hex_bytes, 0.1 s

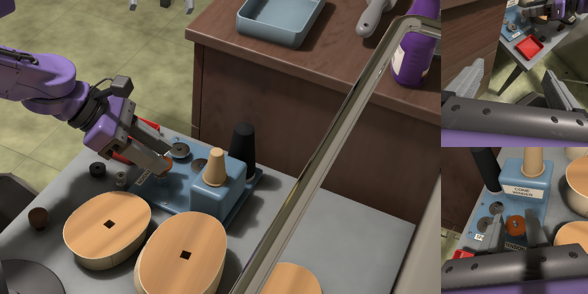R -53 764 787, 79 61 -5, -7 0 -100, 34. L -69 679 1100, 8 56 -82, -97 -14 -20, 94. Camera 838, 4 68 73, 100 -6 0

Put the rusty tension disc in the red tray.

8487DD7B17F67FF808BE7800800800800800800000
